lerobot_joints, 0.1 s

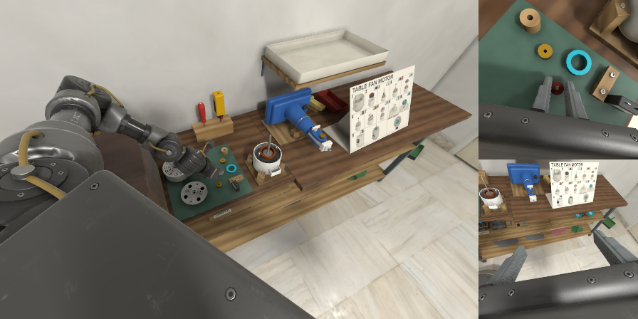R joints 7 82 28 139 -66 2 -93, 450 -379 440, 72 42 -56, 66 -66 35, 110. L joints 68 63 -120 111 -8 -38 -79, 473 377 30, 54 -9 -84, -16 -99 0, 20. Torso joints 829. Base. Head 33 52. Camera 113 41 718, 52 34 -79, 54 -84 0
{"right_j1.pos": 6.6, "right_j2.pos": 81.8, "right_j3.pos": 28.3, "right_j4.pos": 138.7, "right_j5.pos": -66.3, "right_j6.pos": 1.8, "right_j7.pos": -93.0, "right_grip.pos": 100, "left_j1.pos": 67.6, "left_j2.pos": 62.6, "left_j3.pos": -120.1, "left_j4.pos": 110.8, "left_j5.pos": -7.8, "left_j6.pos": -38.0, "left_j7.pos": -79.1, "left_grip.pos": 18, "t1.pos": 828.6, "forward.pos": 0.0, "left.pos": 0.0, "turn_left.pos": 0.0, "pan.pos": 32.8, "tilt.pos": 51.7}

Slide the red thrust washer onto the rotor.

{"right_j1.pos": 6.6, "right_j2.pos": 81.6, "right_j3.pos": 28.4, "right_j4.pos": 138.7, "right_j5.pos": -66.5, "right_j6.pos": 1.9, "right_j7.pos": -93.0, "right_grip.pos": 100, "left_j1.pos": 69.3, "left_j2.pos": 63.8, "left_j3.pos": -119.6, "left_j4.pos": 112.9, "left_j5.pos": -10.4, "left_j6.pos": -38.5, "left_j7.pos": -78.0, "left_grip.pos": 14, "t1.pos": 828.8, "forward.pos": 0.1, "left.pos": 0.0, "turn_left.pos": 0.0, "pan.pos": 32.7, "tilt.pos": 51.7}
